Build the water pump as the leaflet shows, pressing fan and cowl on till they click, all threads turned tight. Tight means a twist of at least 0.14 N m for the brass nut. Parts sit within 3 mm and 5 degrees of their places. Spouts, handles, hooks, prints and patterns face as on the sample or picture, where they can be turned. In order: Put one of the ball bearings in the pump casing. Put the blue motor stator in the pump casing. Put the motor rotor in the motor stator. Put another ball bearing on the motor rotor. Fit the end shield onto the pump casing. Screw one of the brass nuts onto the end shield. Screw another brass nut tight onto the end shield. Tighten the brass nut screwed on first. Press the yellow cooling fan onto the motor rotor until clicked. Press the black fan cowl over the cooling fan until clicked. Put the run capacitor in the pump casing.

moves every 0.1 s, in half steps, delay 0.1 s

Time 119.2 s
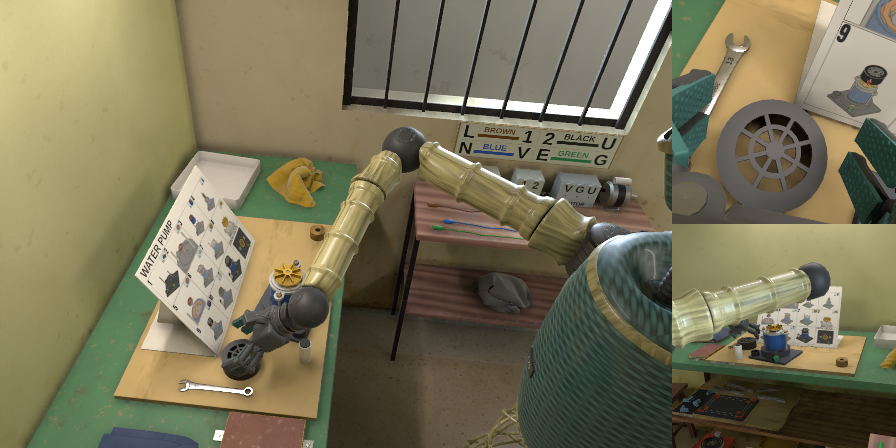C540 R451748429428569504505500600105e549670526

R501518498
R501508498
hold
R500500500
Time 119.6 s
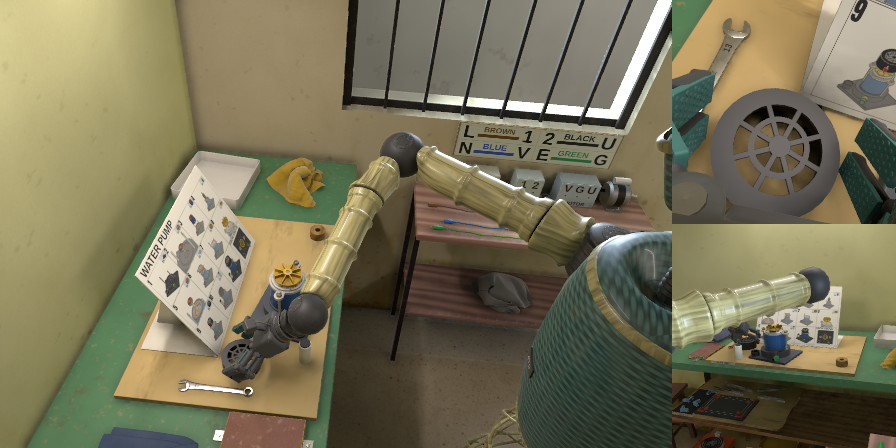C540 R451752429428569504505500600105e549672525

R500498500500500500476
hold
hold
hold
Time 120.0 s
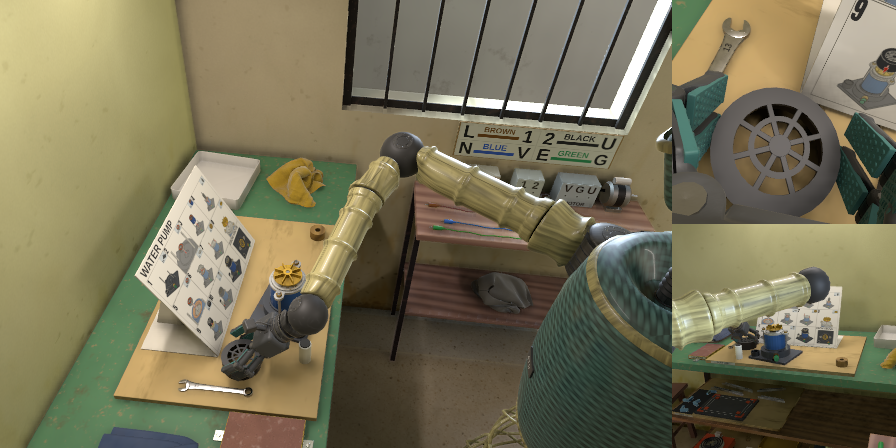C540 R451752429428569503505500600091e549672526

hold
hold
R502482501
R503462505
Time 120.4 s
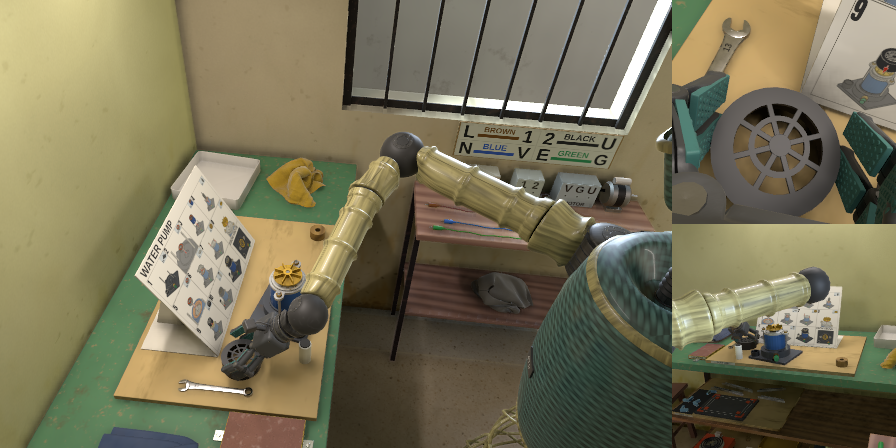C540 R451751430428569503505500600090e549671526

R507440516
R511424530500498500500
R516414543e545456543
R520412548500498497500
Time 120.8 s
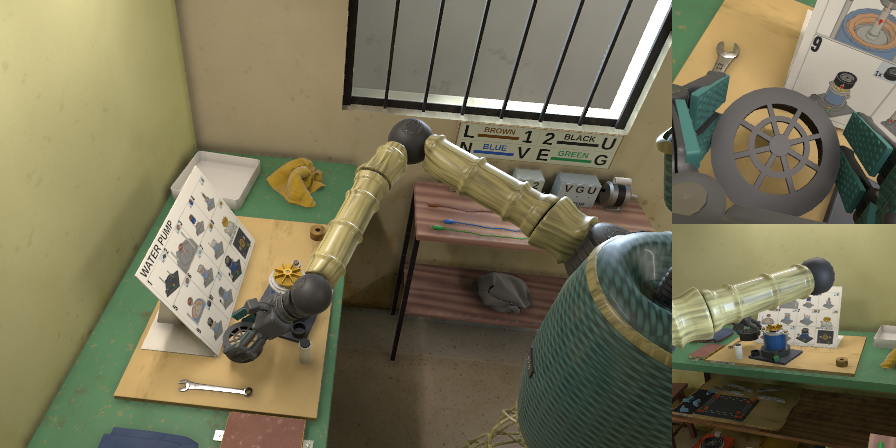C540 R454735436428569503504500600090e556662532

R521412549
R521412549
R527420554
R536430562501498498500
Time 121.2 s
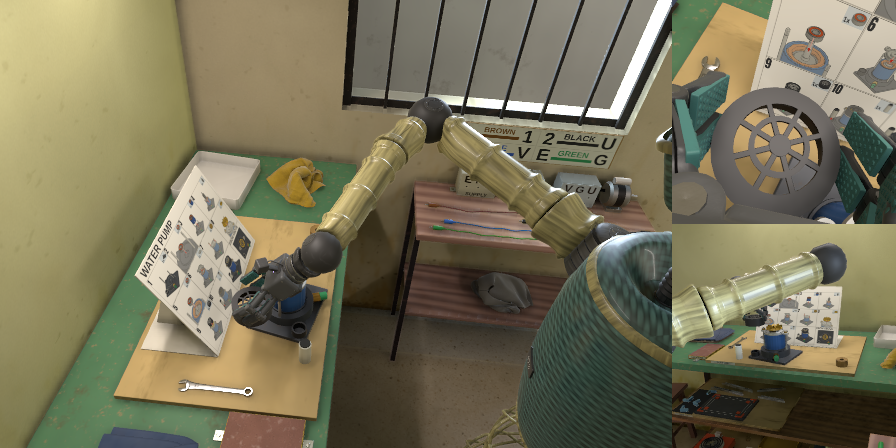C540 R459716447428570502503500600090e569652542

R543454573
R551476579500498500500e585508564
R552500578e585524564
R547518574499500502500e578524553
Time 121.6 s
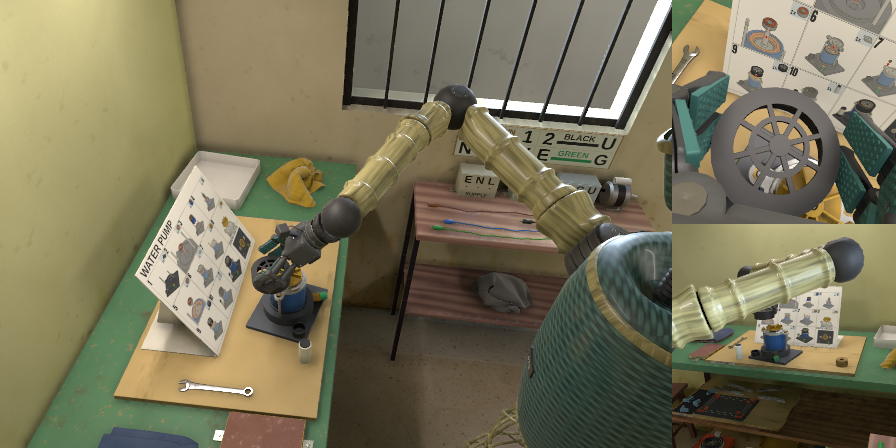C540 R470710464428570501501500600090e587652554

R534530555
R523534532502500501500
R510534513
R503530503
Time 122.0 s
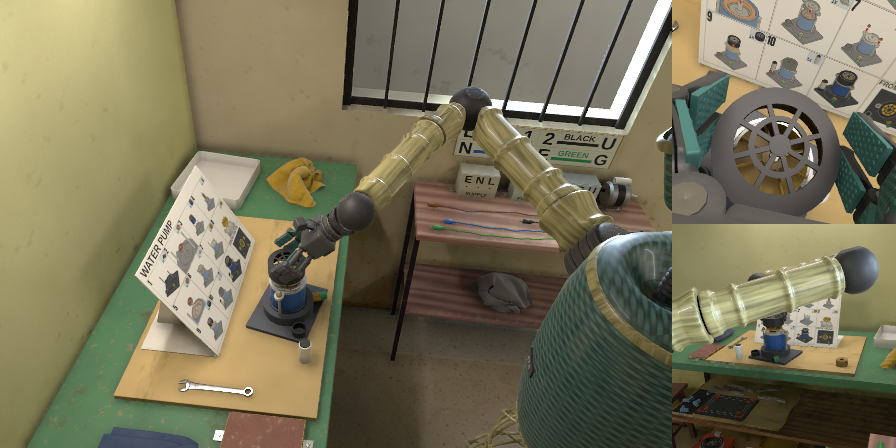C540 R476717472427569501501500600090e595656560

R500516500
hold
hold
hold
hold
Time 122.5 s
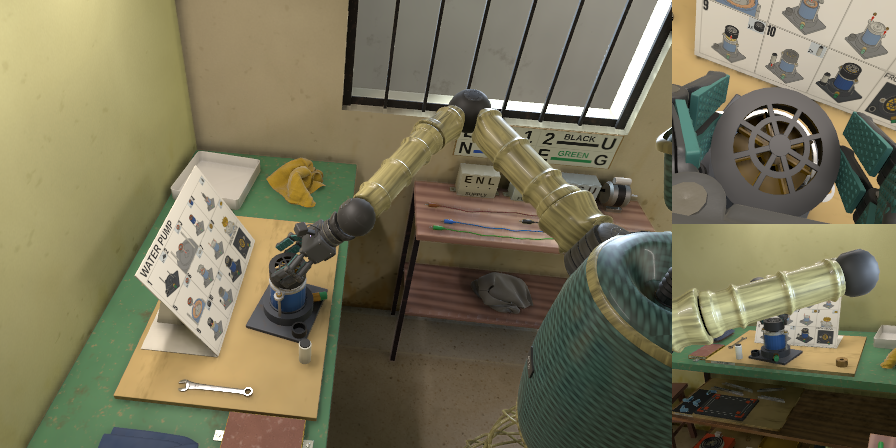C540 R476720472428569501501500600090e595657560

hold
R500506500
R501512498
R501514498
R501514498
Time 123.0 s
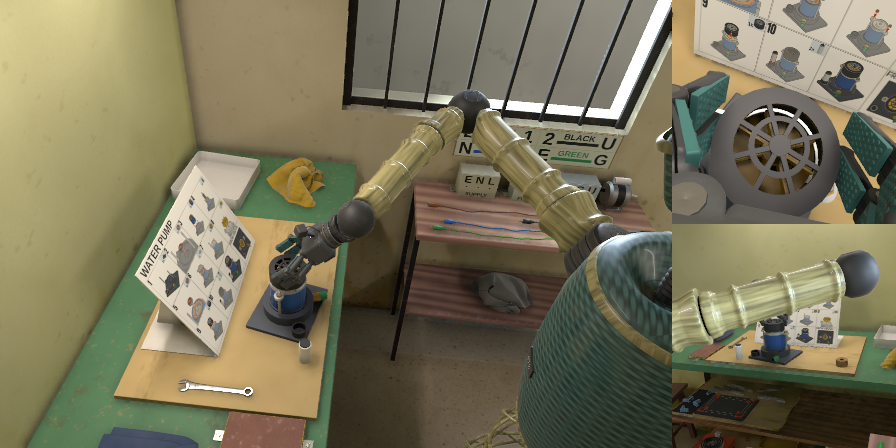C540 R476722472427569501501500600090e595658560

hold
hold
R498502499
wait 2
R498508499
R498512499
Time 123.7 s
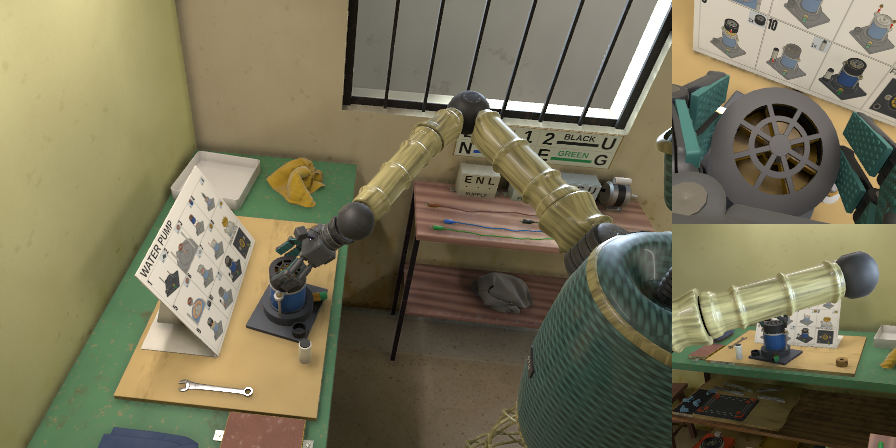C540 R476723472428569501501500600090e595659560

R496518499498500499500
R496522499
R494528498500500497500
R494534498
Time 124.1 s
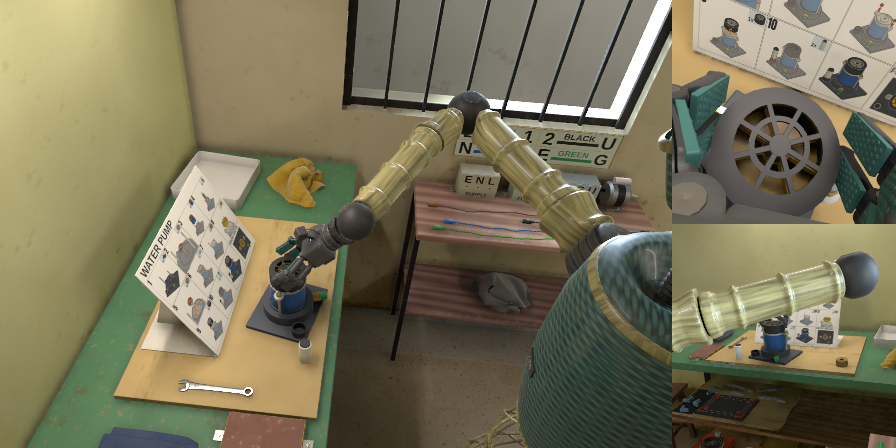C540 R476723472428569501501500600090e594659560

hold
hold
R496522499
R498510499500500500500
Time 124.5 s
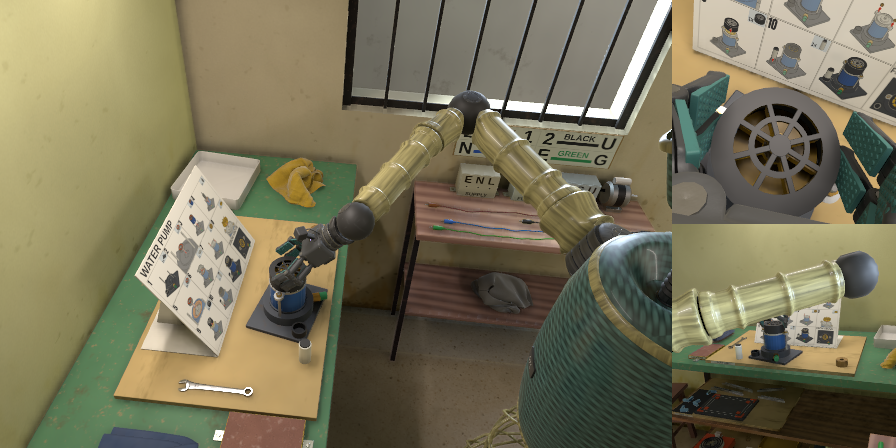C540 R476723472428569501501500600090e595659560

R498504499
R500500497
R500498497
R500496497
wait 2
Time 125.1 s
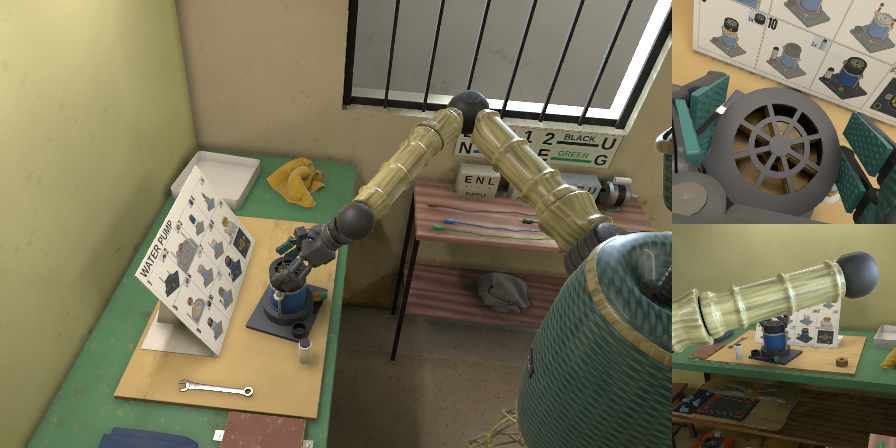C540 R476723472428569501501500600090e595658560

R501496498499498502512
hold
R501496498500500500500
hold
hold
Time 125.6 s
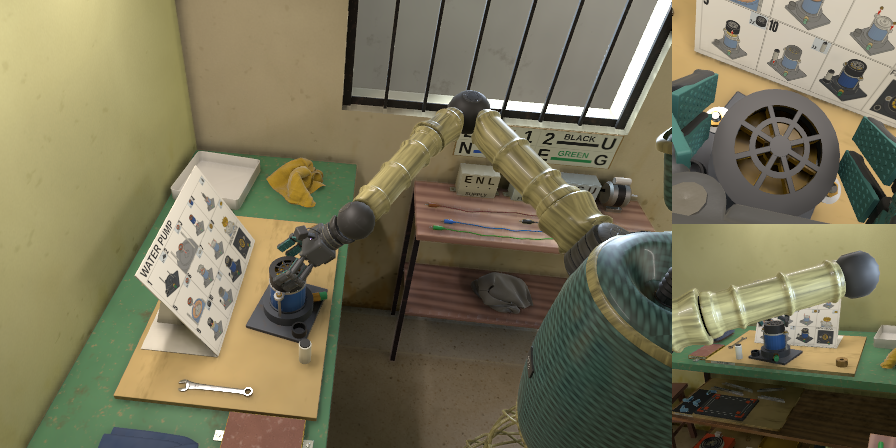C540 R476722472427569501501500600102e595658560

hold
hold
R501484498
R501466496
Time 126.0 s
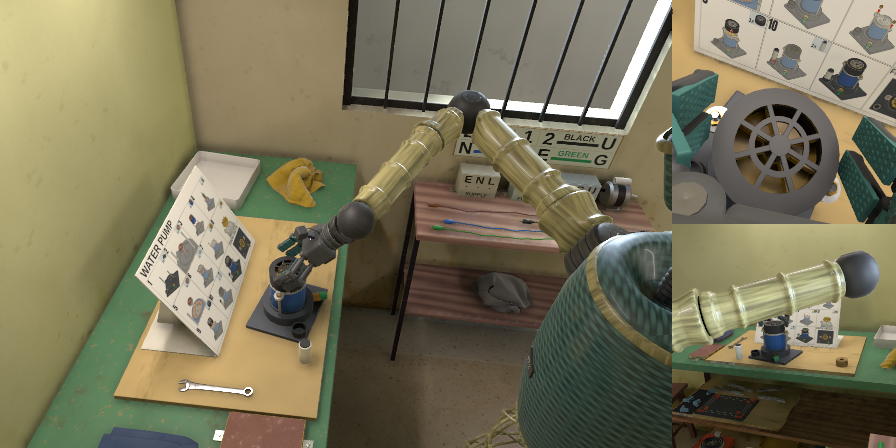C540 R476721472428569501501500600102e595658560

R505458488500500503500e504490501
R511460475
R523464454500498506500
R533470433501498508460
